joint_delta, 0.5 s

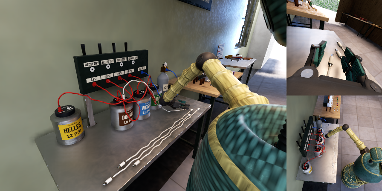R joints 118 35 6 84 -96 -91 -32, 683 -726 54, -39 -87 -31, -91 41 0, 56. Torso joints 501. Base. Camera 81 315 638, 69 -61 -39, -66 -75 0

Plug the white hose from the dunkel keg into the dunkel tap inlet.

R493499502494504501501464
